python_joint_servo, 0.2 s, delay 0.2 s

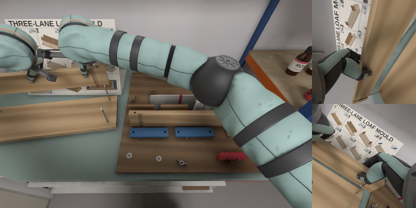R joints 107 3 -66 58 77 -80 102, 557 241 169, 2 31 -95, 99 13 7, 15, tips 13 27 103, 18 53 106, 3 56 103. L joints 101 88 -89 114 83 -100 82, 536 409 166, -4 56 -83, -99 -14 -5, 14, tips 13 -24 104, 19 -50 105, 2 -51 105. Torso joints 209. Base. Head 0 40. Camera 166 3 466, 64 0 -76, 0 -100 0
right.servo_j([1.867, 0.052, -1.144, 1.004, 1.348, -1.397, 1.777])
right.gripper.move(0.015)
right.move_thumb(0.013, 0.027, 0.103)
right.move_index(0.018, 0.053, 0.106)
right.move_middle(0.003, 0.056, 0.103)
left.servo_j([1.763, 1.531, -1.555, 1.994, 1.443, -1.737, 1.428])
left.gripper.move(0.014)
left.move_thumb(0.013, -0.024, 0.104)
left.move_index(0.019, -0.050, 0.105)
left.move_middle(0.002, -0.051, 0.105)
torso.move(0.209)
base.move(0.000, 0.000, 0.000)
head.move(0.000, 0.699)

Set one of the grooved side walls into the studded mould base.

right.servo_j([1.852, 0.044, -1.151, 0.997, 1.341, -1.390, 1.772])
right.gripper.move(0.000)
right.move_thumb(0.017, 0.059, 0.087)
right.move_index(0.016, 0.021, 0.089)
right.move_middle(0.003, 0.055, 0.102)
left.servo_j([1.744, 1.525, -1.559, 1.994, 1.422, -1.722, 1.436])
left.gripper.move(0.000)
left.move_thumb(0.019, -0.062, 0.083)
left.move_index(0.016, -0.029, 0.094)
left.move_middle(0.004, -0.038, 0.099)
head.move(-0.001, 0.699)
